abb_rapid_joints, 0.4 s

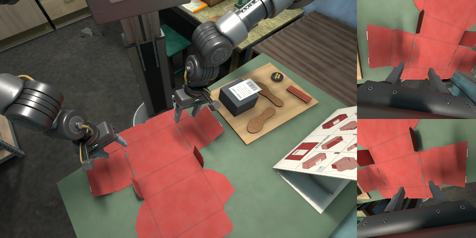R joints 91 40 -116 100 -53 6 -37, 504 -242 142, -3 26 -97, 13 -96 -26, 62. L joints 91 11 -115 103 -51 -7 7, 470 21 143, 4 -26 -96, 13 -96 26, 62. Torso joints 839. Base. Camera 832 -104 727, -52 14 -84, 34 94 -5
T_ROB_R: MoveAbsJ [91.5,39.8,-116.3,100.5,-52.8,5.9,-37.5], vmax, fine, tool0;
T_ROB_R: g_MoveTo 62.0;
T_ROB_L: MoveAbsJ [90.7,11.4,-114.8,102.9,-50.6,-6.9,6.5], vmax, fine, tool0;
T_ROB_L: g_MoveTo 61.9;
Set_torso [839.3];
Set_base [0.0,0.0,0.0];

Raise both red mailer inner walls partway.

T_ROB_R: MoveAbsJ [94.8,41.5,-118.0,99.8,-57.2,6.0,-39.8], vmax, fine, tool0;
T_ROB_R: g_MoveTo 61.8;
T_ROB_L: MoveAbsJ [94.6,13.7,-117.0,107.2,-53.7,-4.9,8.7], vmax, fine, tool0;
T_ROB_L: g_MoveTo 61.8;
Set_torso [841.0];
Set_base [0.2,0.0,0.0];
